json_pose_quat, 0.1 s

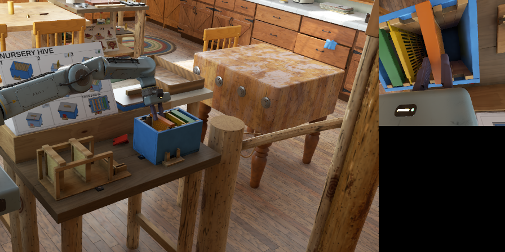R 777 28 152, -1 -51 -86, -100 1 0, 21. Base. Camera -177 -1152 852, 63 65 -43, 75 -65 10
{"arm": {"position": [0.777, 0.028, 0.152], "rotation": [0.189, 0.678, -0.686, 0.184], "gripper": 0.021}, "base": [0.000, 0.000, 0.000]}

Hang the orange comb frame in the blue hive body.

{"arm": {"position": [0.776, 0.030, 0.152], "rotation": [0.186, 0.678, -0.687, 0.182], "gripper": 0.000}}
